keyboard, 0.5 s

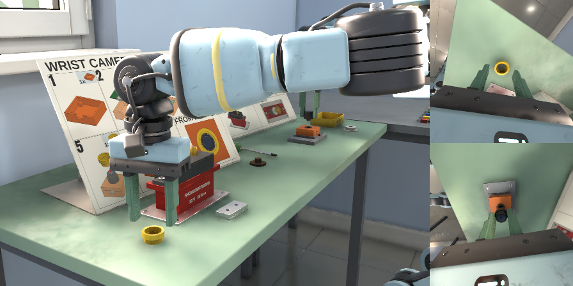R 268 252 1253, 0 100 -1, -91 0 41, 25. L -96 285 632, 0 100 -1, -95 1 30, 50. Base. Camera 330, 0 26 97, 100 0 0

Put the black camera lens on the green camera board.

R> a1 f9 s1 q1 x9
